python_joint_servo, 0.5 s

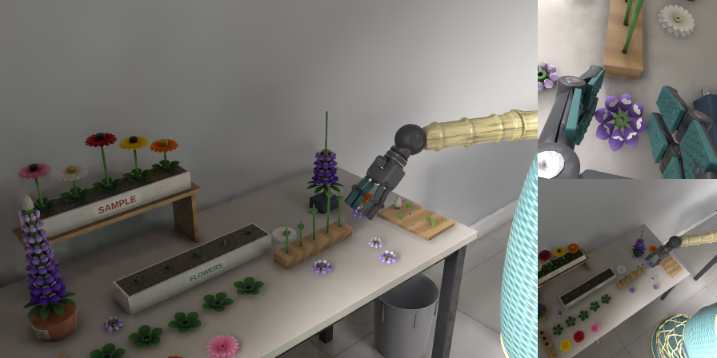R joints 82 42 92 115 99 46 -23, 657 67 61, 1 71 -70, 100 -2 0, 55. Torso joints 493. Camera -431 1015 863, 77 -46 -45, -52 -85 -2
arm.servo_j([1.427, 0.737, 1.607, 2.005, 1.730, 0.810, -0.398])
arm.gripper.move(0.055)
torso.move(0.493)

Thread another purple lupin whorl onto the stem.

arm.servo_j([1.537, 0.699, 1.716, 1.929, 1.910, 0.965, -0.451])
torso.move(0.491)
